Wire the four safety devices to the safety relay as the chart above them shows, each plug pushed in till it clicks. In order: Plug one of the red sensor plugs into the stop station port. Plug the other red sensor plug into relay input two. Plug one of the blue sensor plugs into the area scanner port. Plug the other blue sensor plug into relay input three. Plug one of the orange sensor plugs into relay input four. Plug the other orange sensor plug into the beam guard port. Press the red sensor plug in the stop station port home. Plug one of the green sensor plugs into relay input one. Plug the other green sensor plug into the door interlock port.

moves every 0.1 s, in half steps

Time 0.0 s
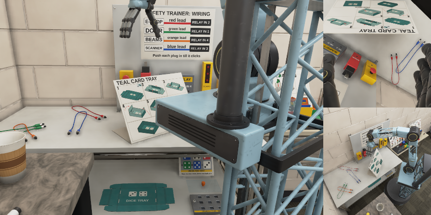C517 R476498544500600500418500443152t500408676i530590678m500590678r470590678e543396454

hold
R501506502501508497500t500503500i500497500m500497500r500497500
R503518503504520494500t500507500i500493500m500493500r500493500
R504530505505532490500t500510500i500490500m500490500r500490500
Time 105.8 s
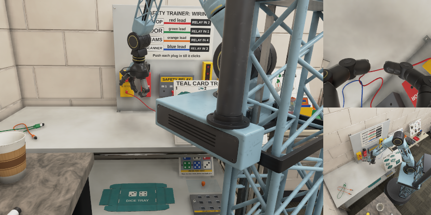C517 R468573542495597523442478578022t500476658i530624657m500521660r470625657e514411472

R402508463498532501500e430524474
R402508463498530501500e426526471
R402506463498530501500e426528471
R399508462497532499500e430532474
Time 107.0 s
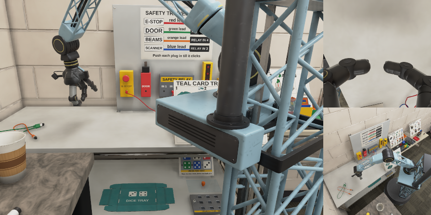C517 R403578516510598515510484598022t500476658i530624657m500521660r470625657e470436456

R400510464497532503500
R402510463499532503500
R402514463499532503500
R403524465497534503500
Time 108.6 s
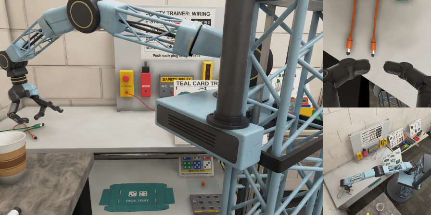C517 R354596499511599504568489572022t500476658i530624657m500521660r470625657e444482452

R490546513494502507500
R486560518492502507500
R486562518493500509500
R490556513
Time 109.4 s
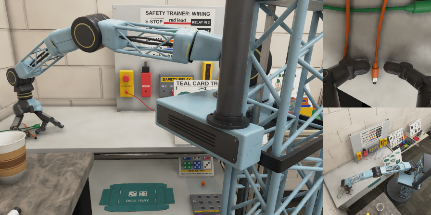C517 R350615502505600497570498571022t500476658i530624657m500521660r470625657e443498460

R500504500
hold
Rt500505500m500497500
Rt500506500m500495500
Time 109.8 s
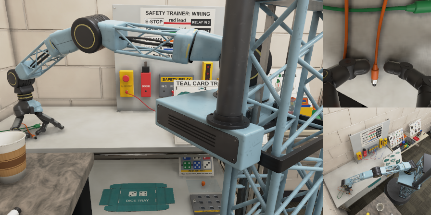C517 R350616503505600498570498571021t500477658i530624657m500521660r470625657e443498460

Rt500506500
Rt500504500m500495500
Rt500503500m500495500
Rt500503500m500495500
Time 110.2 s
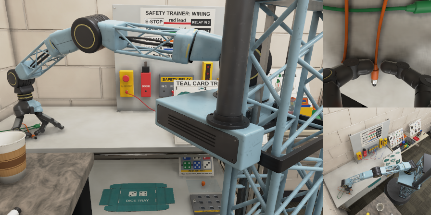C517 R350616503505600498570498571009t500482658i530624657m500515660r470625657e443498460

Rt500503500m500495500
Rt500504500m500495500
Rt500504500m500495500
Rt500500499m500499500
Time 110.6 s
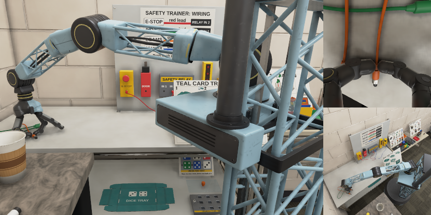C517 R350616503505600498570498571002t500485658i530624657m500510660r470625657e443498460

Rt500504496i500497503m500492494r500496503
Rt500505497i500495504m500491495r500493506
R500490500t500504499i500494505m500495498
R500470500t500503499i500494505m500495498r500495504
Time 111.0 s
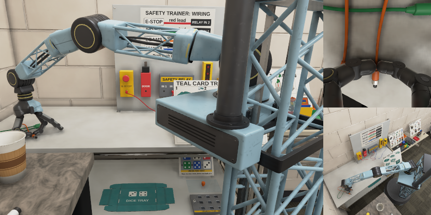C517 R350616503505600498570498571000t500486658i530620660m500509660r470620661e443497460

R500452500t500504498i500496504m500494497r500495504
R502446499t500504498i500495504m500493496
R502448499t500505498m500492496r500496503
R502456499t500505497i500498501m500491495r500497502
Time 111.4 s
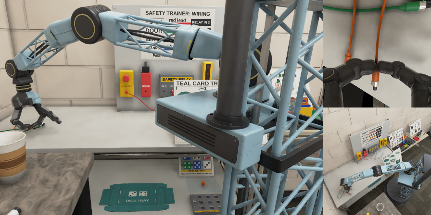C517 R350605503505600498570498571000t500487658i530614665m500509660r470615665e444489459

R500470500t500506497i500497502r500497502
Rm500490494r500497502
hold
Rt500507496i500497502m500488493r500497502
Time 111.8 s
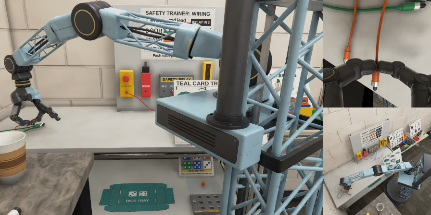C517 R350601503505600498570498571000t500487658i530612667m500509660r470612667e444487459

hold
Rt500508495i500496502m500487492r500497502
hold
Rt500509495i500497502m500486491r500497502
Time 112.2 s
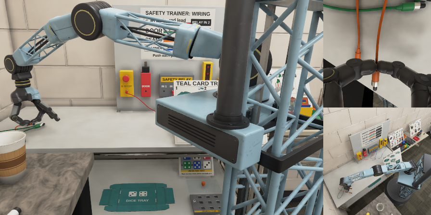C517 R350601503505600498570498571000t500487658i530608669m500509660r470609669e444488459

hold
Rt500510494i500497502m500484490r500497502
Rm500483490r500497502
Rt500511494i500497502m500483489r500496502
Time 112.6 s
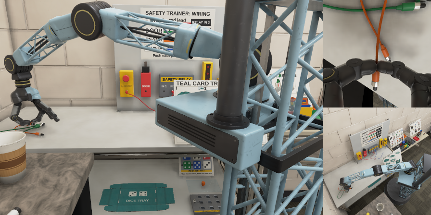C517 R350601503505600498570498571000t500487658i530606671m500509660r470606671e444488459

Rt500511493i500497502m500482488
Rt500512493i500497502m500481488r500497502
hold
Rt500513492i500497501m500480486r500497501
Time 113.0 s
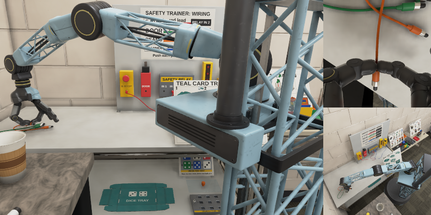C517 R350601503505600498570498571000t500487658i530602673m500509660r470603673e444488459

Rm500479486
Rt500514491i500497501m500478485r500497501
hold
Ri500497501m500477484r500497502
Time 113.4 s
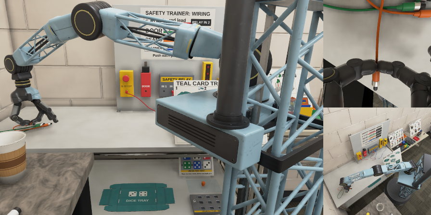C517 R350601503505600498570498571000t500488658i530600674m500509660r470600674e444488459

Rt500515490i500497502m500476483r500497502
hold
Ri500497501r500497501
hold
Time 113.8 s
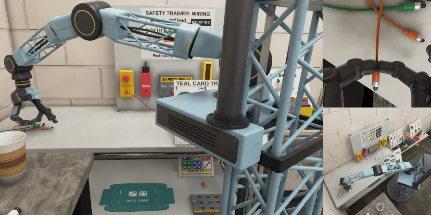C517 R350601503505600498570498571000t500488658i530597675m500509660r470597675e444488459

hold
hold
hold
hold
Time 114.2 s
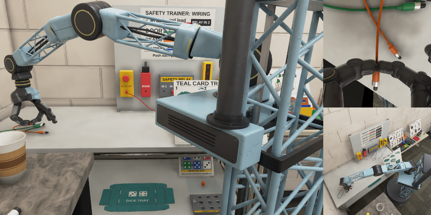C517 R350601503505600498570498571000t500488658i530594676m500509660r470595676e444488459

hold
hold
hold
hold
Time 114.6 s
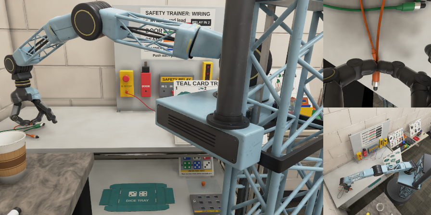C517 R350601503505600498570498571000t500488658i530594676m500509660r470595676e444488459

hold
hold
hold
R524484506502492499500
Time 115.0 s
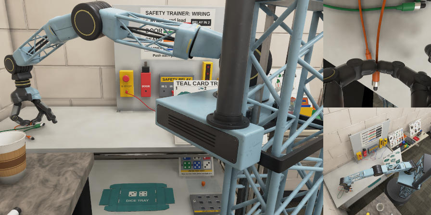C517 R350601503505600498570498571000t500488658i530594676m500509660r470595676e444488459

R548470513501482497500
R569452518503476497500
R581450522505472496500
R589448524505470496500
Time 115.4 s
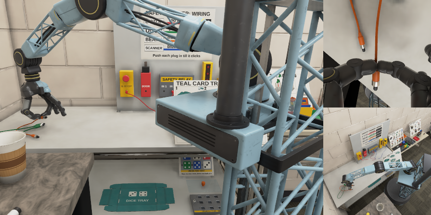C517 R364593506507600501557495582000t500488658i530594676m500509660r470595676e450469458

R594452526505470496500
R595458530507468495500
R595464530507468495500
R597470529507470495500
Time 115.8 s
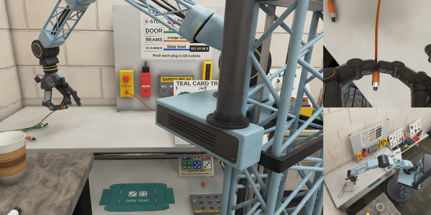C517 R384584512507599507535490593000t500488658i530595676m500509660r470595676e461448457

R598476531505470496500e554434511
R598482533505470496500e553440516
R599486534505470496500
R601486534505472496500
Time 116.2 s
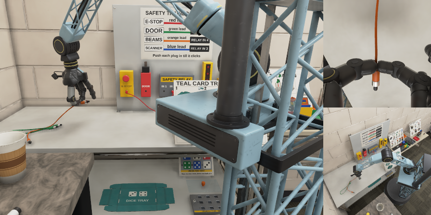C517 R405580520507599513513486598000t500488658i530595676m500509660r470595676e473434460

R600486532506472498500
R601486534506470498500
R601486534506470498500
R598488533506472500500
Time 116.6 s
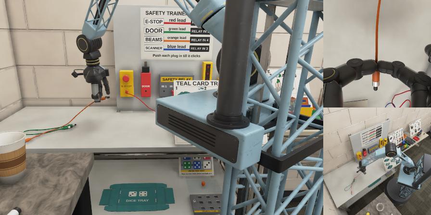C517 R424577526504598518493482598000t500488658i530595676m500509660r470595676e486424462

R598488533506472500500
R600486532506472498500
R601486534504472500500
R601488534504470500500
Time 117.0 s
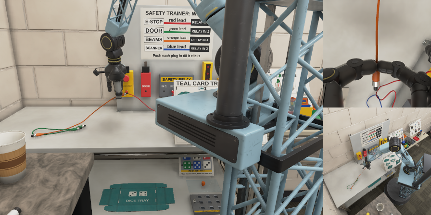C517 R449574534499597523469478592000t500488658i530595676m500509660r470595676e500415465

R601488534504470500500
R597486533504472500500
R594486532503474503500e574476519
R588488528503474503500e568480514
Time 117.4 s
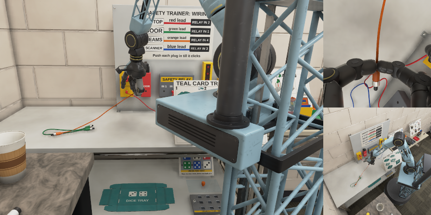C517 R470571541492596526450474582000t500488658i530595676m500509661r470595676e516409470

R581490526503476501500e564484516
R572492526503480501500e562488517
R563492523503482501500e558490516
R557492519501484502500e558492516
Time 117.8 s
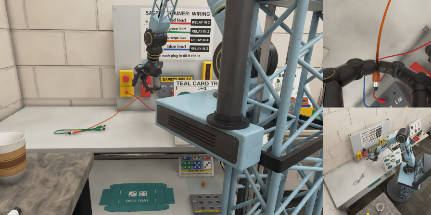C517 R484569546487596526438471573000t500488658i530595676m500509661r470595676e529406473

R554492518501484504500e558492516
R555494519503484503500
R552494518503484501500
R551494516501484502500e562498515
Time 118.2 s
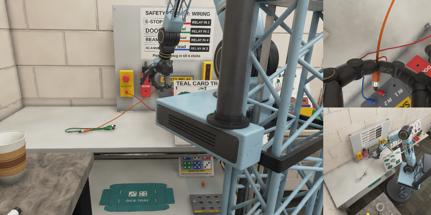C517 R497567551482595526429469563000t500488658i530595676m500509661r470595676e542405477

R552492518501486502500e561498513
R552494518501486502500e561500513
R550496519501484502500e561504513
R550496517501484504500e561504513
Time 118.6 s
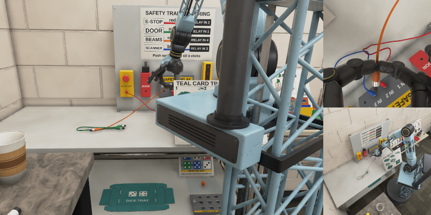C517 R508566555477594524423467555000t500488658i530595676m500509661r470595676e555405479

R550496517501484504500e560504511
R551500521501482504500e562510515
R551506525501480504500e566516520
R552508525502478506500e565518524
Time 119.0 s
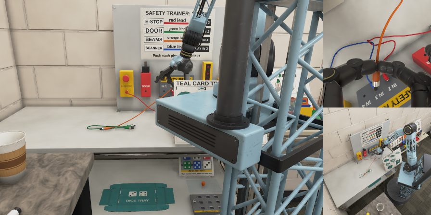C517 R519566559472593522417465543000t500488658i530595676m500509661r470595676e568407482

R555514530502474506500e570526531
R558526540503468507500e584540545
R560538545504466509500e596556553
R554542545502464510500e597566557
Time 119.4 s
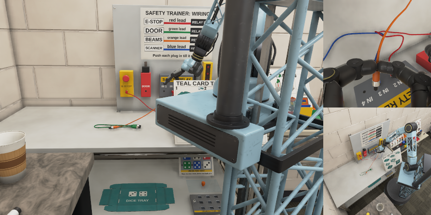C517 R531571567462591517411459522000t500488658i530595676m500509661r470595676e585415491

R542546542502466510500e588572556
R536548542502468510500e577576554
R530546538500470511500e564574550
R526538533499474509500e550564541
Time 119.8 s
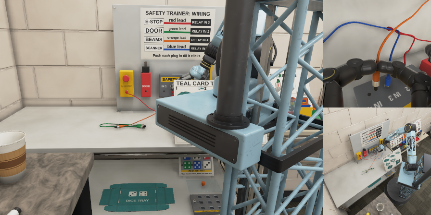C517 R540581576452588506412452500000t500488658i530595676m500509661r470595676e602431503

R517526521502484506500e532544526
R508512510
hold
R500498500500500500500
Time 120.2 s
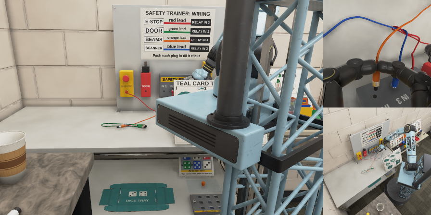C517 R542585579450586504414450493000t500488658i530595676m500509661r470595676e606437506

hold
hold
hold
R499498513
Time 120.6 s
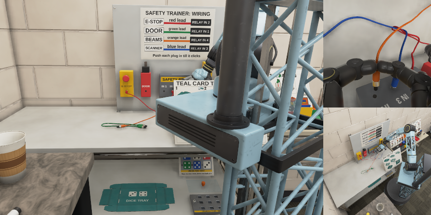C517 R542585579450586503414450493000t500488658i530595676m500509661r470595676e606437506

R499498526
R499500524
R499500515500498500500
R500498511
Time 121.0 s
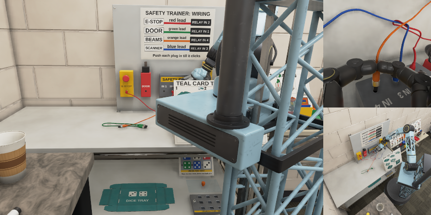C517 R542585584450586503414450492000t500488658i530595676m500509661r470595676e605438508

R499500509
R500500506
R500498506
R502494506502502499500
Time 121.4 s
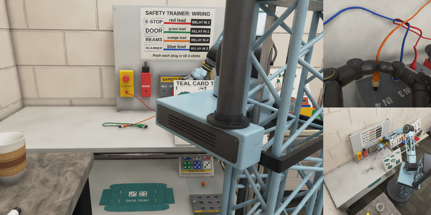C517 R542585585450586503414450492000t500488658i530595676m500509661r470595676e605439509

R504490505504502499500
R506486504506500500500
R506484504509500501500
R508484503509502501500
